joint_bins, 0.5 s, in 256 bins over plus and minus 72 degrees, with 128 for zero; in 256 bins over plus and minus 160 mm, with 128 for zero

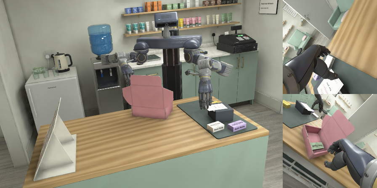R joints 70 90 -75 115 94 -54 4, 460 -161 1033, 16 14 -98, 72 66 21, 35, tips 15 22 124, 21 72 125, 4 72 126, -12 72 122, -27 74 109. L joints 51 80 -67 74 58 -72 20, 637 345 989, 4 6 -100, -100 -4 -4, 82, tips 15 2 124, 21 -95 126, 4 -95 125, -13 -96 122, -27 -96 107. Torso joints 529. Base. Camera 1919 463 1555, -87 -34 -35, -33 94 -8

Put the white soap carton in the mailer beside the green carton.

128 128 128 128 128 128 128 93 128 128 128 128 128 128 128 128 128 128 128 128 128 128 128 114 135 124 100 116 125 157 217 128 128 128 128 128 128 128 128 128 128 128 128 128 128 128 128 128 128 128
